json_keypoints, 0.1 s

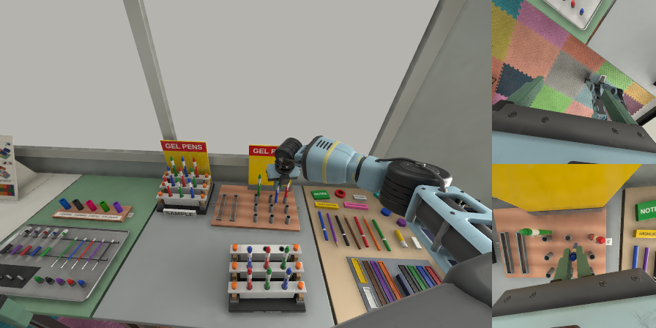R 629 -305 126, 28 -5 -96, -17 -99 0, 11. L 327 382 236, 1 1 -100, 0 -100 -1, 110. Base. Head -16 36. Camera 119 -24 648, 78 -22 -59, -27 -96 0
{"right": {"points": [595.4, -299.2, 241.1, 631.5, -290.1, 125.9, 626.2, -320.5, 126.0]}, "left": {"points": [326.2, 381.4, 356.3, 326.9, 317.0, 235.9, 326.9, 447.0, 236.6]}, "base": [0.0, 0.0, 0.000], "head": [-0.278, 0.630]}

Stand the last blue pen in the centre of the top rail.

{"right": {"points": [595.3, -299.4, 268.0, 631.2, -291.5, 153.0, 626.4, -319.1, 153.0]}, "left": {"points": [326.1, 381.5, 356.5, 326.8, 317.1, 236.2, 326.8, 447.1, 236.9]}, "head": [-0.279, 0.631]}
